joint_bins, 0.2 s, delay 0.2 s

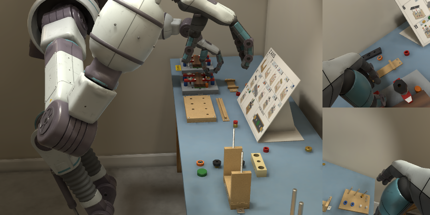R joints 32 70 34 117 69 -112 24, 470 -602 1351, 1 1 -100, 96 -26 1, 119, tips 21 -14 152, 30 130 154, 6 130 155. L joints 10 67 -3 102 56 -52 16, 603 572 888, -1 1 -100, -100 -1 1, 28, tips 31 -38 152, 34 -86 154, 9 -87 155. Torso joints 531. Base. Camera 332 -1613 1696, 0 91 -42, 100 -2 -3

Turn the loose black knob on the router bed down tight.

127 127 129 127 127 128 127 255 128 128 128 128 128 128 128 128 128 123 129 131 131 127 128 130 88 126 128 128 128 128 128 128 128 128 128 128 128 128
